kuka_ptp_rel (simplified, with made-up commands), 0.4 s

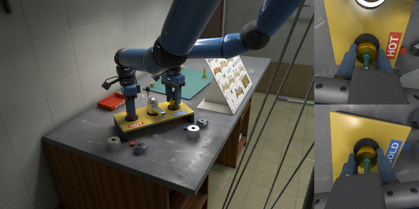R joints -22 25 58 0 -83 106, 541 -33 95, 0 0 -100, -99 -10 0, 38. L joints -6 29 50 0 -80 -106, 593 157 96, 0 0 -100, -92 39 0, 38. Torso joints 845. Base. Camera -235 653 601, 71 -54 -45, -63 -78 -5

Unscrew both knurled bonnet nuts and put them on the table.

R: PTP_REL {A1 0.00, A2 -0.12, A3 0.22, A4 0.05, A5 -0.03, A6 -45.02}
R: GRIP(28.7)
L: PTP_REL {A1 0.04, A2 -0.10, A3 0.19, A4 0.05, A5 -0.04, A6 45.38}
L: GRIP(1.3)
